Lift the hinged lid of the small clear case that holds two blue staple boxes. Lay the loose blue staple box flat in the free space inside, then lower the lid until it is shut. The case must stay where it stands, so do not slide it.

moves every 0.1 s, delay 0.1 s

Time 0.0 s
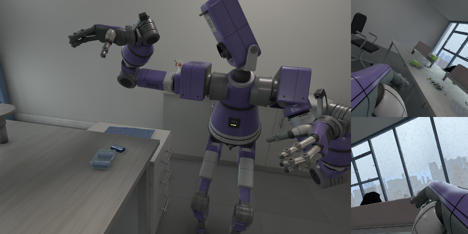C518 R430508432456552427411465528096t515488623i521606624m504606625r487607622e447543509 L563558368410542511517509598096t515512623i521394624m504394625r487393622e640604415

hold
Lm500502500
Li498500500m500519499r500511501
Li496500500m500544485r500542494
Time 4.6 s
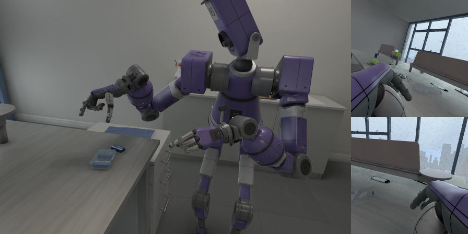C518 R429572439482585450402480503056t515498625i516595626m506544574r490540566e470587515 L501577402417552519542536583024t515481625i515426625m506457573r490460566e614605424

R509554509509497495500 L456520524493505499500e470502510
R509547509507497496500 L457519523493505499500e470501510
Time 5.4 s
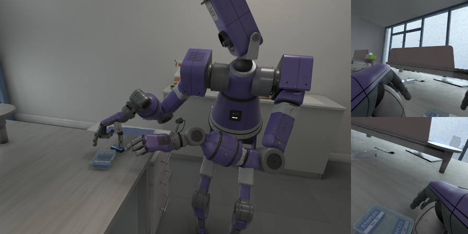C518 R436601445492592463401489495056t515498625i516595626m506544574r490540566e487594528 L463594424421558521555550567026t515482624i515425625m506457574r490460566e589601426

L468515517496504499500e473484498
L477511512497503500500e480486498
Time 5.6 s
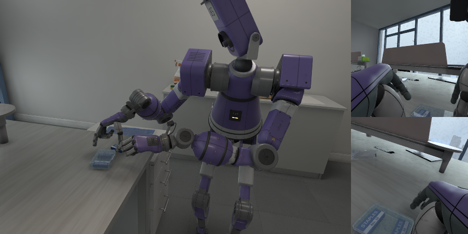C518 R436601445492592463401490495056t515498625i516595626m506544574r490540566e487594528 L456598428423559522558552563026t515482624i515425625m506457574r490460566e582597425

L485506507e486489497
L493503503
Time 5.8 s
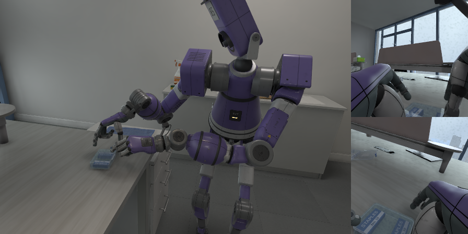C518 R436601445492592463401490495056t515498625i516595626m506544574r490540566e487594528 L451600430423560522559554560026t515482624i515425625m506457574r490460566e577594425

L498501500500500499500
hold
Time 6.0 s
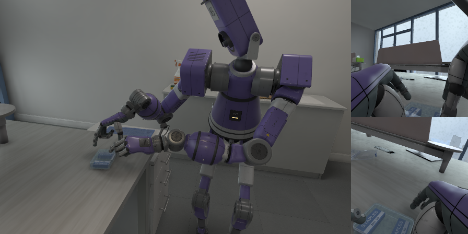C518 R436601445492592463401490495056t515498625i516595626m506544574r490540566e487594528 L450601431423560522559554561026t515482624i515425625m506457574r490460566e575592424

hold
R500503498 L500501500
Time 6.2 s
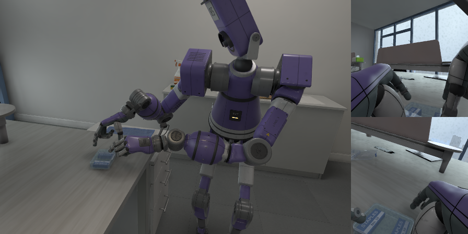C518 R436601445492592463401490495056t515498625i516595626m506544574r490540566e487594528 L450600431423560522559553560026t515482624i515425625m506457574r490460566e575592424

R500506495 L500501500e500498498
R499509492 L499502500e499497496
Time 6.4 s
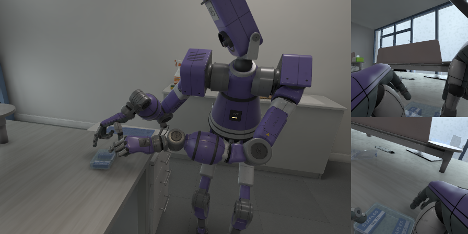C518 R437602444492592463401490495056t515498625i516595626m506544574r490540566e487594527 L450601431423560522559553560026t515482624i515425625m506457574r490460566e575592424

R498512491 L498503499e498497497
R499512492 L498503499e498497498
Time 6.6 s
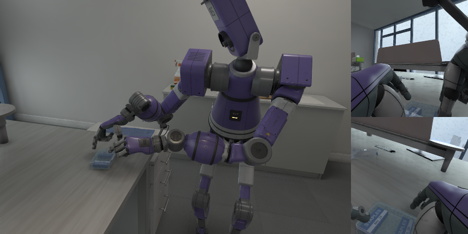C518 R436604442492592463401490495056t515498625i516595626m506544574r490540566e487595527 L450601431423560522559553560026t515482624i515425625m506457574r490460566e575591423

R500510495 L498503499e498496498
R499507497 L498503499e498496498
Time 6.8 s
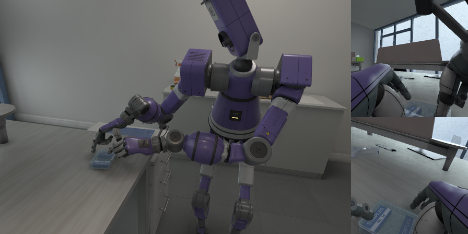C518 R436606441492592463401490495056t515498625i516595626m506544574r490540566e487596526 L449602430423560522559553560026t515482624i515425625m506457574r490460566e575591423

R499504498t500502500i500498500 L497504499e497497498
R500502499t500504500i500496500 L497504499e497497498
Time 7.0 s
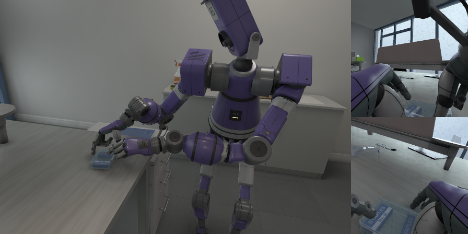C518 R436607440492592463401490495056t515498625i516595626m506544574r490540566e487596525 L449602430423560522559553560026t515482624i515425625m506457574r490460566e574590422

L498503499e498497498
Rt500504500i500496500 L498503499e498497498
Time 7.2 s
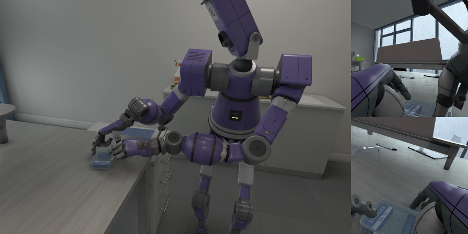C518 R436608440492592463401490495052t515501625i516592626m506544574r490540566e487596525 L448603430423560522559553560026t515482624i515425625m506457574r490460566e573589422

Rt500504500i500496500 L498504499e498497499
Ri500496500 L498503499e498498500
